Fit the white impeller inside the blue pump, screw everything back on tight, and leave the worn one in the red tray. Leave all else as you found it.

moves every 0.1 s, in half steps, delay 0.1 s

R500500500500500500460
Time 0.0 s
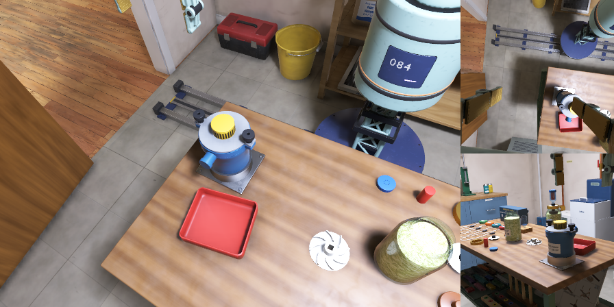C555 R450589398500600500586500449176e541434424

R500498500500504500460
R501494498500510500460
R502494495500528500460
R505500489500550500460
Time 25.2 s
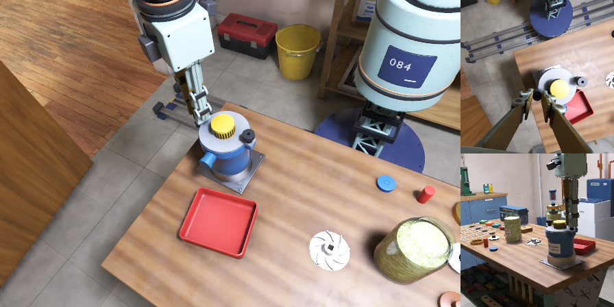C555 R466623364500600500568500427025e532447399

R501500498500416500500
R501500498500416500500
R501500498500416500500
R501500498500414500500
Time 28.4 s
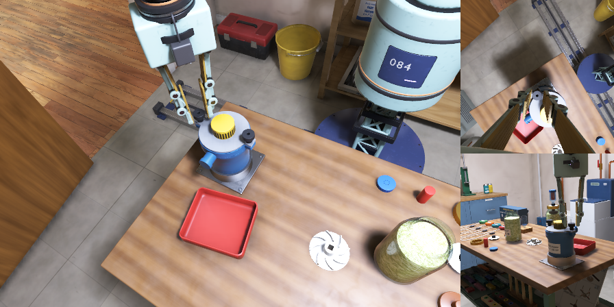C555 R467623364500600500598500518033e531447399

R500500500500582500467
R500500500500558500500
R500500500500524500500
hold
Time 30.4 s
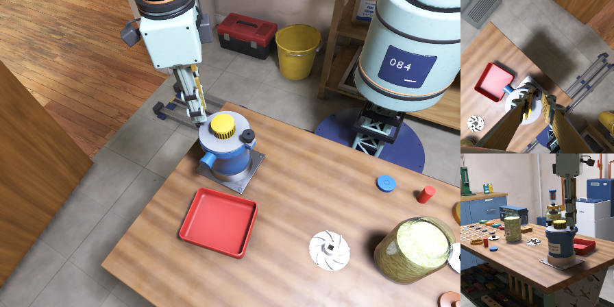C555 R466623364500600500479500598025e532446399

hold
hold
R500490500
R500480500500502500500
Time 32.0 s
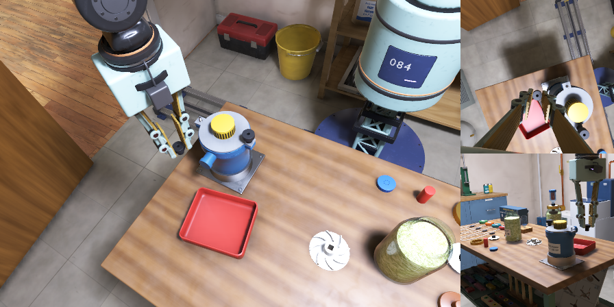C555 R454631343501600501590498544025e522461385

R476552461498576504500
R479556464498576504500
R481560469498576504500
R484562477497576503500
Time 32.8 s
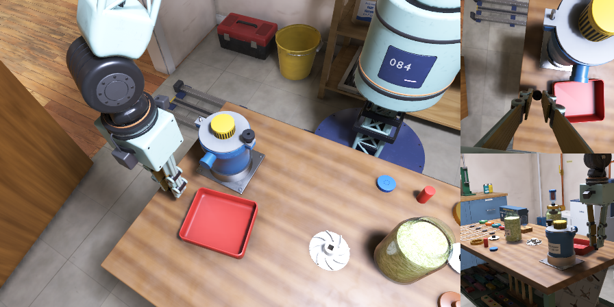C555 R447655333501600501577500437025e510480374

R500528500499554502500
R502520501499536502500
R502514501500518500500
R500510500500506500500
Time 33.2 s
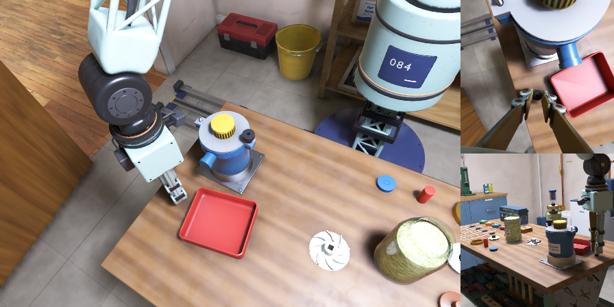C555 R448660333500600500555500417025e508482373

hold
R500502500500500500514
hold
hold
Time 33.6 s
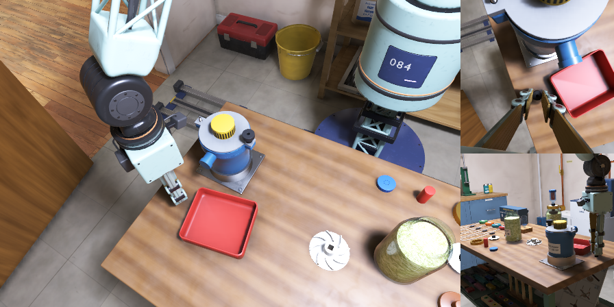C555 R448661333500600500555500416033e508483373

hold
hold
hold
R500488500
R500478500
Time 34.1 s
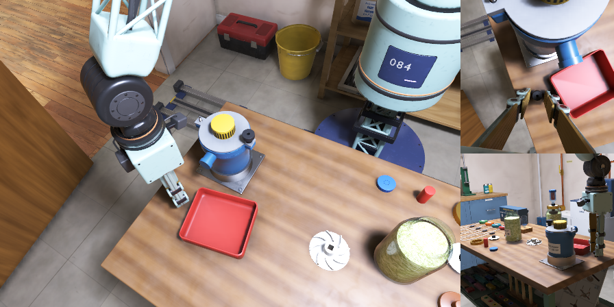C555 R448660333500600500555500416040e508483373

R500464500
R500456500500506500500
R502444501500532500500
R505436502500560500500
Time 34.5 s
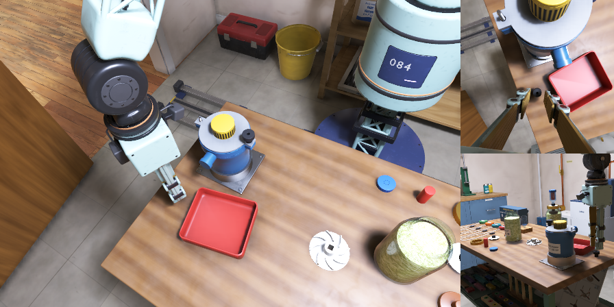C555 R448651333500600500547500412040e512476375

R509434504501572498500
R515434505501574498500
R522436505501572498500
R529438509501572498500
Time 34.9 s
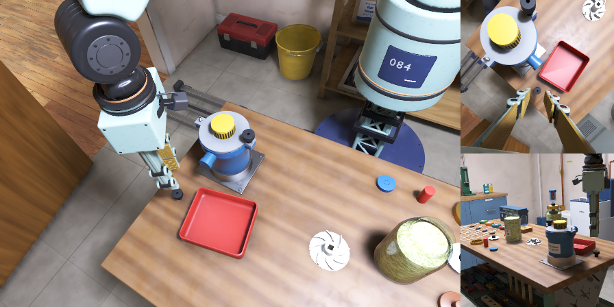C555 R451637334500600500494500400040e519466379

R536444512501572498500
R544450513501574498500
R549454513501574498500
R552458517501572498500
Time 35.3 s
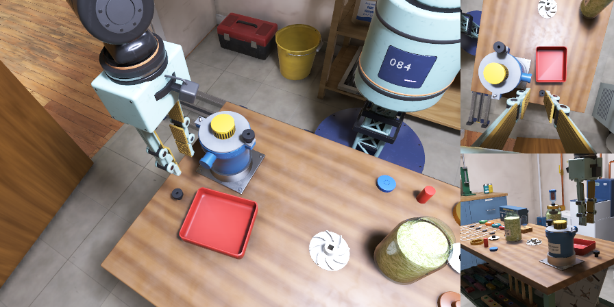C555 R460625337499600499443499418040e528456384

R557466519501572498500
R561472521502572496500
R562476519502574496500
R562480519502574496500
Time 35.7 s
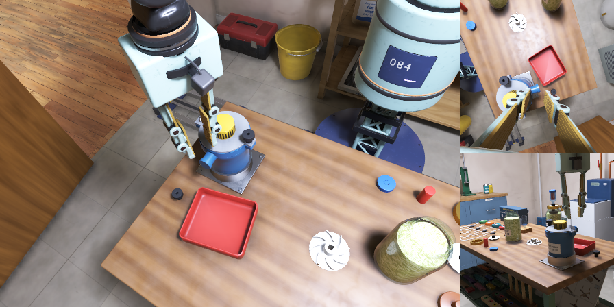C555 R472619341499600500409499459040e538447388

R564482518501572498500
R564484520501572498500
R561484521499574497500
R554486517500574496500
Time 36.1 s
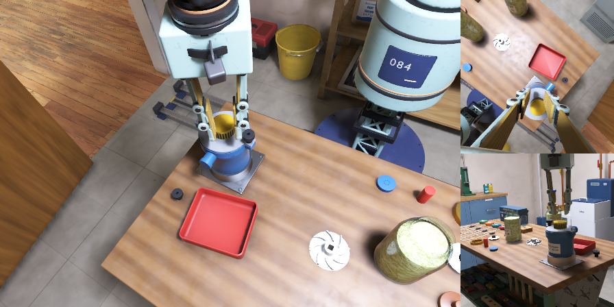C555 R486615345498600499401498513040e547440391

R544490513502572496500
R535496509502566496500
R522504505502552496500
R509508504501534498500
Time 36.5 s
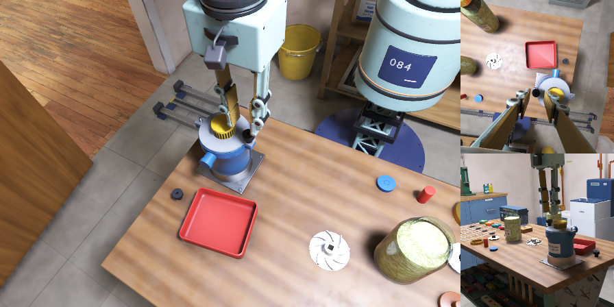C555 R494614347499600500418499557040e552437393

R504512502501516498500
R502508501
R500504500
hold
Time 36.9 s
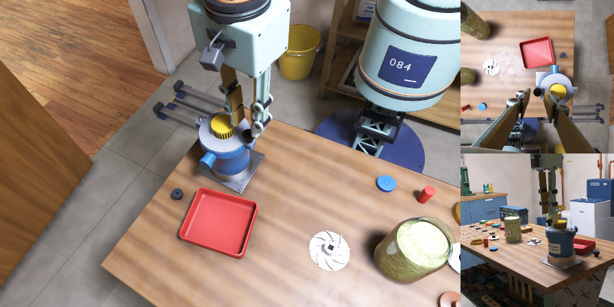C555 R494616348500600500422500563040e551438392

hold
hold
hold
R500516500500500500497
R500532500
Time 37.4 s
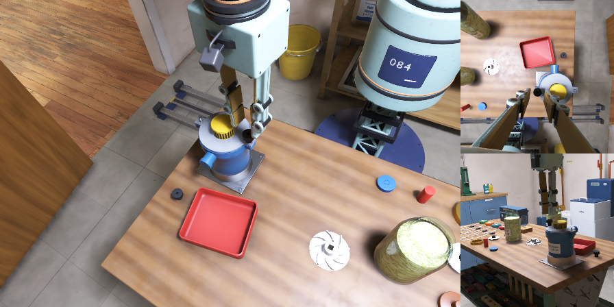C555 R494617348500600500422500563040e550438392

R498536499
R500528500
R500520500
R500514500
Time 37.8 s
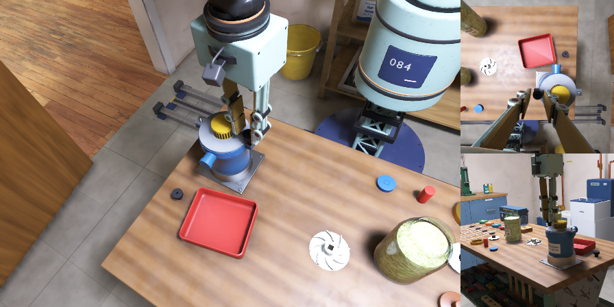C555 R494623348500600500422500563037e546441389

R500506500
hold
R500500500500500500463
R500500500
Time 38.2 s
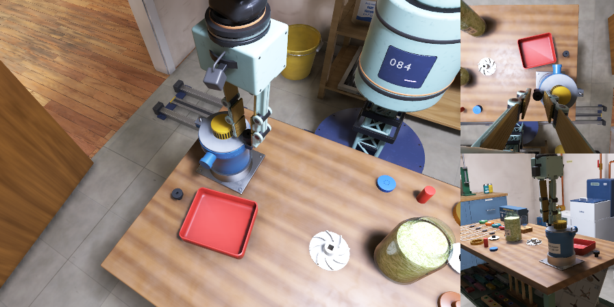C555 R494624348500600500422500563037e546442388

hold
hold
hold
hold
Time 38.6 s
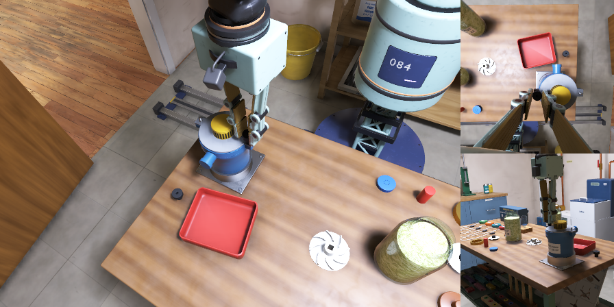C555 R494624348500600500422500563025e546442388

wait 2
R501500498500466500500
R501500498500432500500
R501500498498416499500
R501500498498416499500
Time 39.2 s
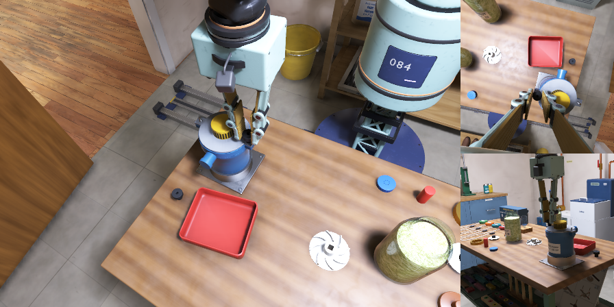C555 R494624348500600500404500528025e546442388

R501500498500416500500
R501500498500416500500
R501500498500416500500
R501500498500416500500
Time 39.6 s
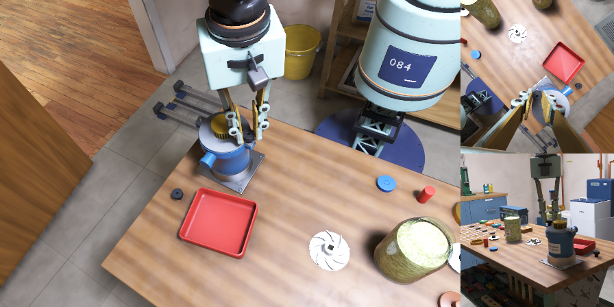C555 R494624348500600500406500467025e546442388

R501500498500416500500
R501500498500416500500
R501500498500416500500
R501500498500416500500
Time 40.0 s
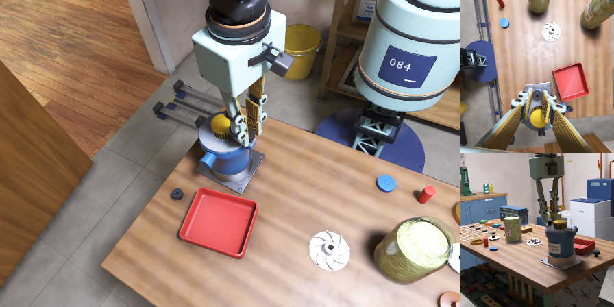C555 R494624348500600500442500419025e546442388

R501500498501416498500
R501500498501418498500
R501500498500416500500
R501500498500416500500
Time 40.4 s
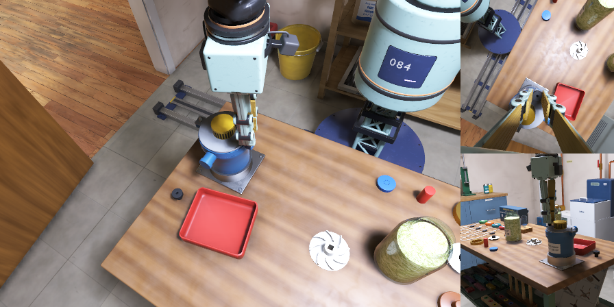C555 R494624348500600500500500400025e546442389

R501500498500416500500
R501500498500416500500
R501500498500416500500
R501500498500416500500
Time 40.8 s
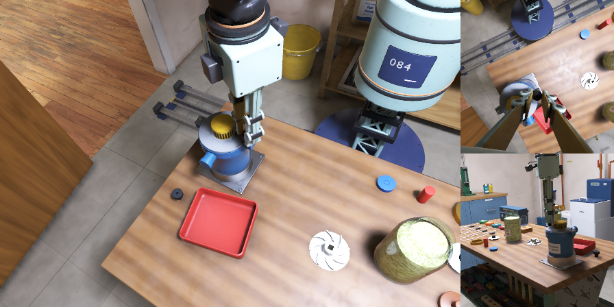C555 R494624348500600500558500419025e546442389

R501500498500418500500
R501500498500416500500
R501500498500416500500
R501500498500416500500
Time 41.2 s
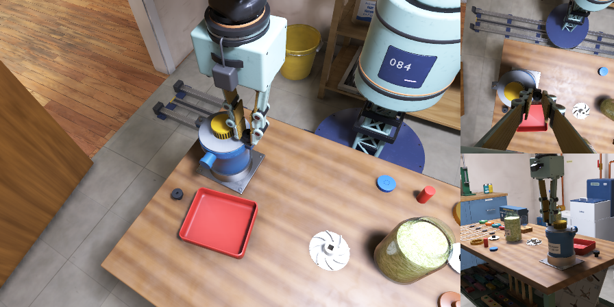C555 R494624348500600500594500467025e546442389

R501500498500416500500
R501500498500416500500
R501500498500416500500
R501500498500416500500
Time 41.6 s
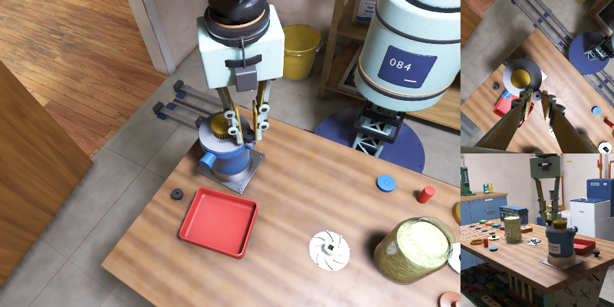C555 R494624348500600500596500528025e546442389

R501500498500416500500
R501500498500416500500
R501500498500416500500
R501500498500416500500
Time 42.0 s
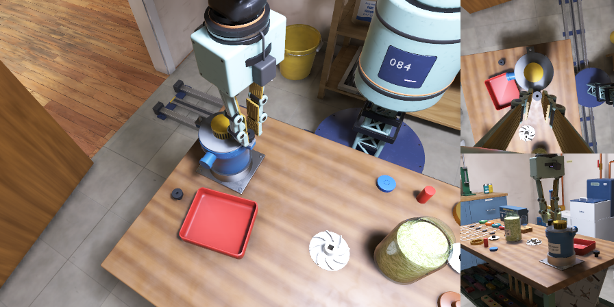C555 R494624348500600500562500578025e546442388

R501500498500416500500
R501500498500416500500
R501500498500416500500
R501500498500416500500
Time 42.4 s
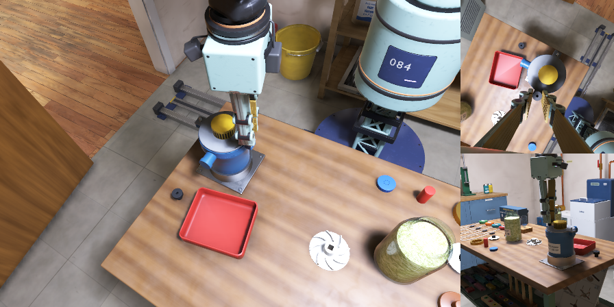C555 R494624348500600500505500600025e546442389

R501500498500416500500
R501500498500428500510
R501500498500458500508
hold
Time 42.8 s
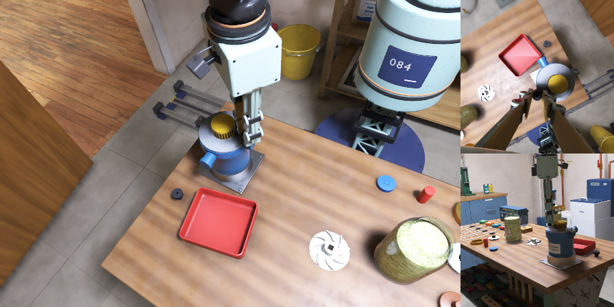C555 R494624347500600500458500591036e546442389

hold
R500500500500510500500
R500500500500540500500
R500500500500570500500
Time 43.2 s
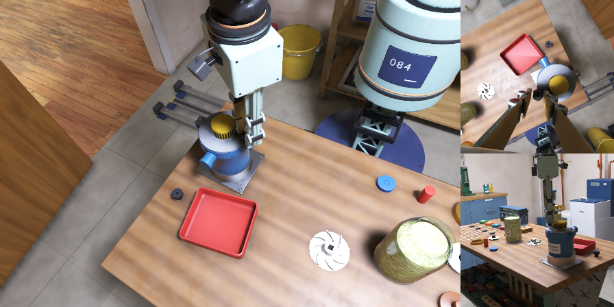C555 R494624347500600500469500595034e546442388

R500500500500582500500
R500500500500584500500
R500500500500584500500
R500500500500582500500
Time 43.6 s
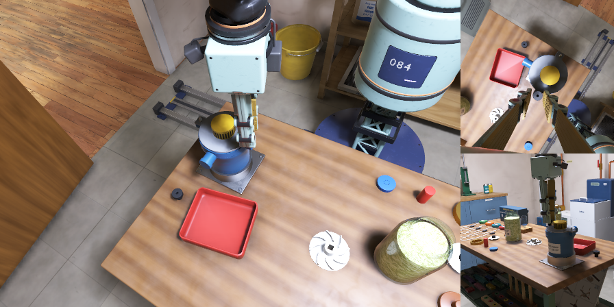C555 R494624347500600500529500596034e546442388

R500500500500582500500
R500500500500582500500
R500500500500582500500
R500500500500582500500
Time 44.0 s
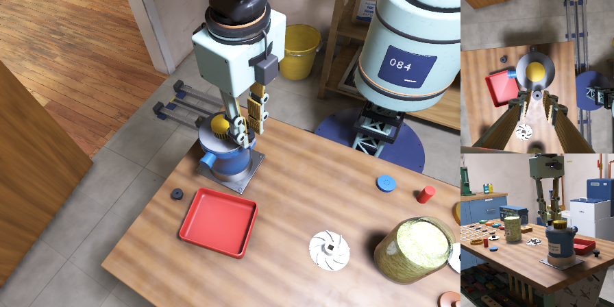C555 R494624347500600500579500561034e546442388

R500500500500582500500
R500500500500584500500
R500500500500584500500
R500500500500582500500
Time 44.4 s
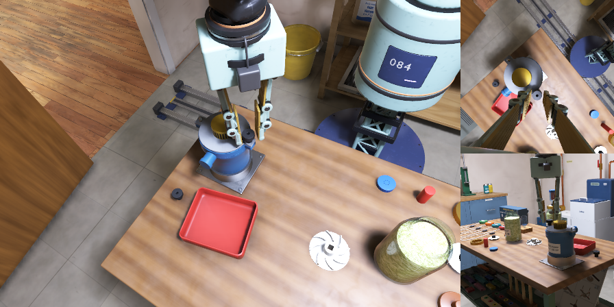C555 R494624347500600500600500504034e546442388

R500500500500582500500
R500500500500582500500
R500500500500582500500
R500500500500584500500
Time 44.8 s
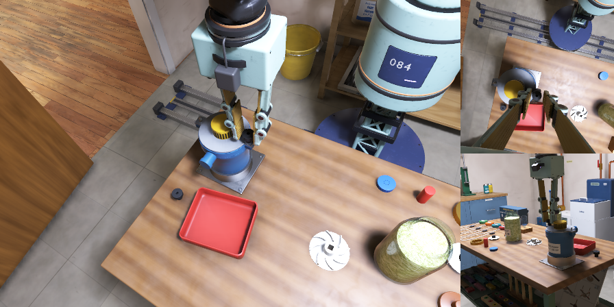C555 R494624347500600500584500445034e546442388

R500500500500582500500
R500500500500582500500
R500500500500582500500
R500500500500582500500
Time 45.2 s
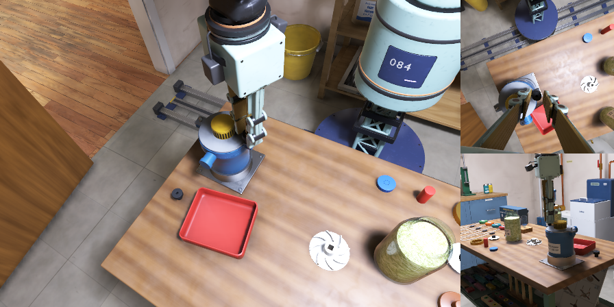C555 R494624347500600500537500407034e546442388

R500500500500584500500
R500500500500584500500
R500500500500582500500
R500500500500582500500
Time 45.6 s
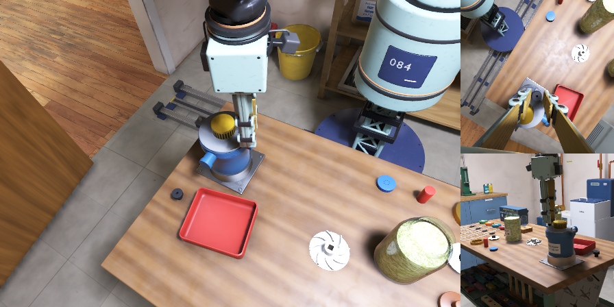C555 R494624347500600500476500403034e546442388

R500500500500582500500
R500500500500582500500
R500500500500582500500
R500500500500582500500
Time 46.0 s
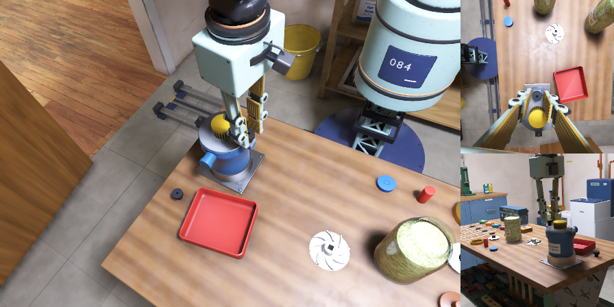C555 R494624347500600500424500435034e546442388

R500500500500584500500
R500500500500584500500
R500500500500582500500
R500500500500582500500
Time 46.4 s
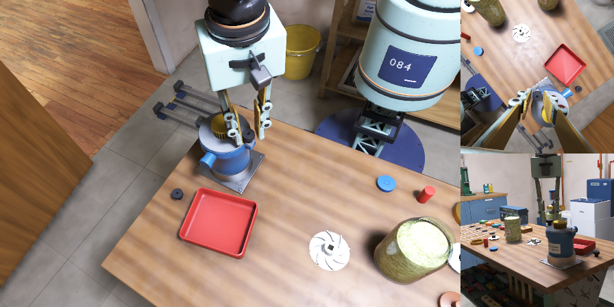C555 R494624347500600500400500491034e546442388

R500500500500582500500
R500500500500584500500
R500500500500582500500
R500500500500566500466
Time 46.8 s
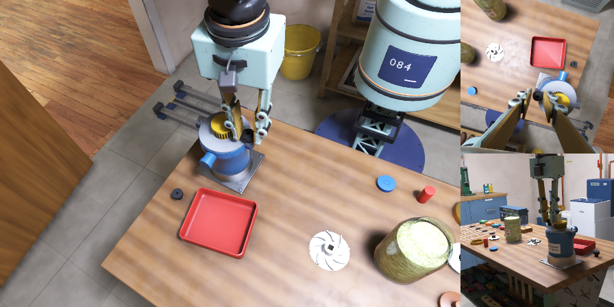C555 R494624347500600500414500550034e546442389

R500500500500534500500
hold
hold
hold
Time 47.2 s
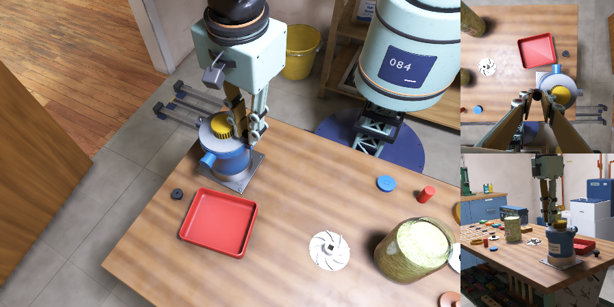C555 R494624348500600500422500563024e546442389

R501500498500500500500
hold
hold
R501500498500464500500
R501500498500430500500
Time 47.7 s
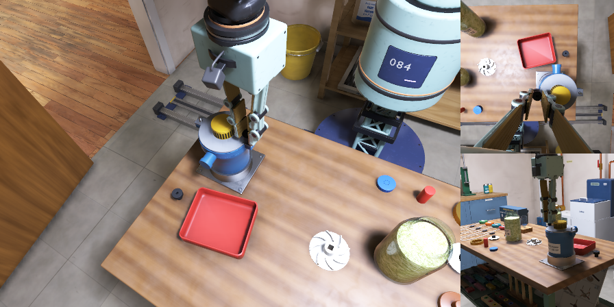C555 R494624348500600500417500556024e546442389

R501500498500416500500
R501500498500416500500
R501500498500416500500
R501500498500416500500
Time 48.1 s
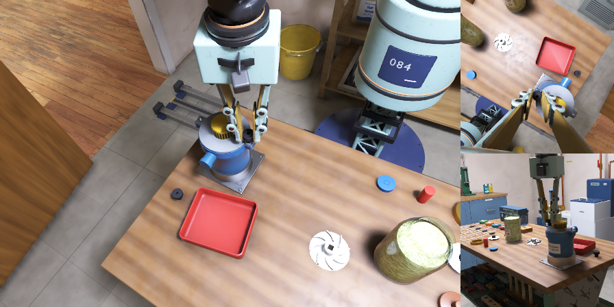C555 R494624348500600500400500498024e546442388

R501500498500416500500
R501500498500416500500
R501500498498416499500
R501500498498414499500
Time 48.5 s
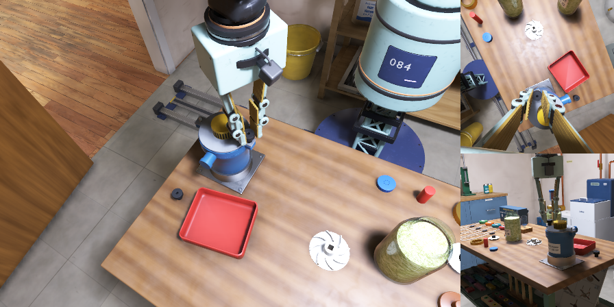C555 R494624348500600500419500441024e546442388

R501500498500414500500
R501500498500416500500
R501500498500416500500
R501500498500414500500
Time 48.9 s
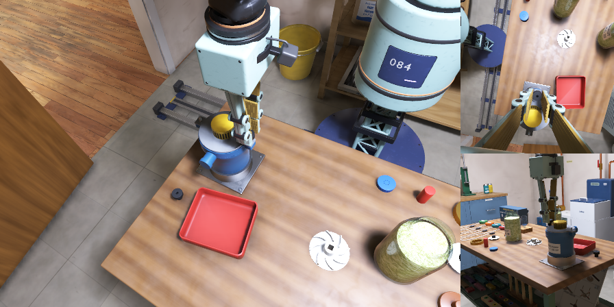C555 R494624348500600500469500405024e546442388

R501500498498414499500
R501500498498416499500
R501500498500416500500
R501500498500416500500
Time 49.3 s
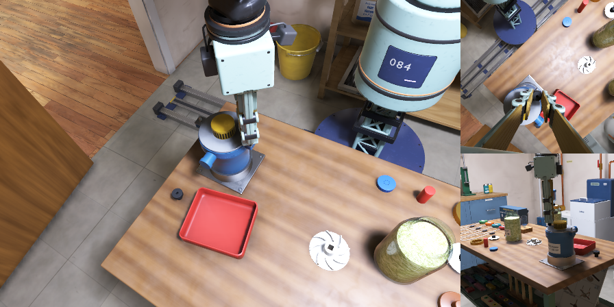C555 R494624348500600500530500405024e546442389

R501500498500416500500
R501500498500416500500
R501500498500416500500
R501500498500416500500
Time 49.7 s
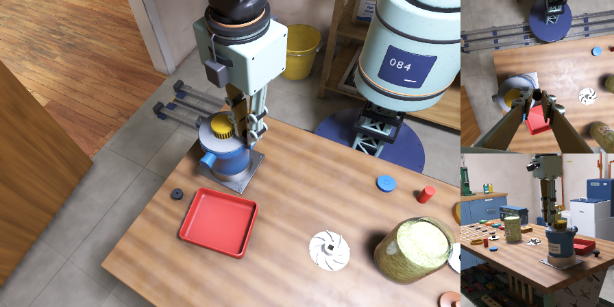C555 R494624348500600500580500439024e546442389

R501500498500416500500
R501500498500416500500
R501500498500414500500
R501500498500414500500
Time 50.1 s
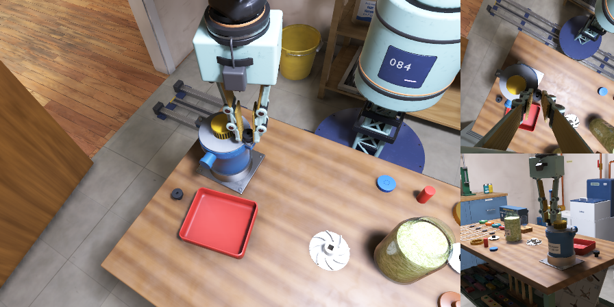C555 R494624348500600500600500497024e546442389

R501500498500416500500
R501500498500418500500
R501500498500416500500
R501500498500414500500
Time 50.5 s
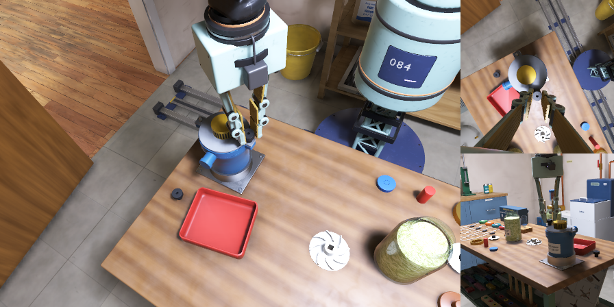C555 R494624348500600500583500555024e546442389

R501500498500416500500
R501500498500416500500
R501500498500416500500
R501500498500416500500
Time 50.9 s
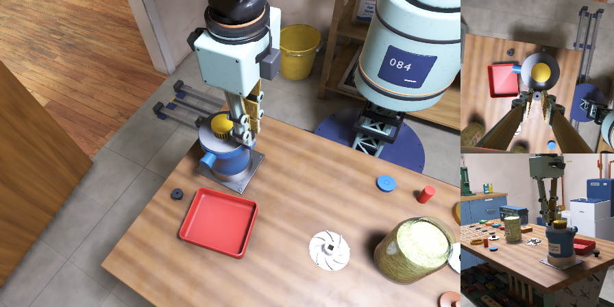C555 R494624348500600500536500593024e546442389

R501500498500414500500
R501500498498414499500
R501500498498416499500
R501500498500426500510
